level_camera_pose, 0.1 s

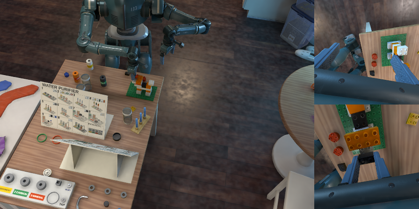R -99 1426 1253, 0 100 -1, -23 -1 -97, 31. L 114 1325 1334, 0 100 0, -55 0 -83, 110. Base. Camera 1567, 3 81 59, 100 -4 0
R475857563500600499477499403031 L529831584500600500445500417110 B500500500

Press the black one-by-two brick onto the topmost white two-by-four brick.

R475857563500600499477499403000
